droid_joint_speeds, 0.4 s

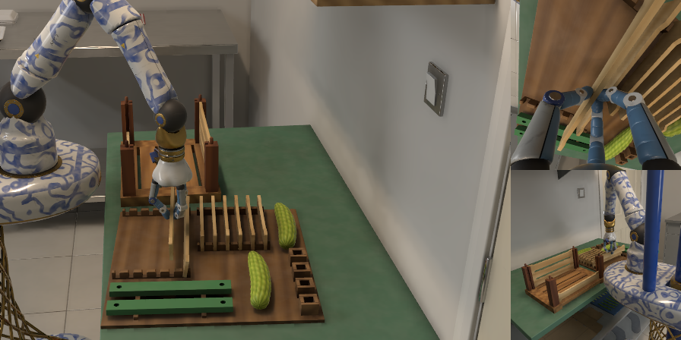R joints 14 29 -18 119 16 34 -38, 409 -196 89, 0 0 -100, 100 -8 0, 3, tips 0 -13 145, 5 5 142, -5 5 142. Torso joints 572. Base. Camera 345 -1760 956, 15 89 -43, 99 -15 2

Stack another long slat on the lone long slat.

[-0.39, -0.42, -0.10, 0.25, -0.22, 0.15, 0.42, 0.91, 0.000, 0.000, 0.000, 0.000, 0.000, 0.000, 0.000, 0.000, 0.000, 0.000, 0.000, 0.000, 0.000]
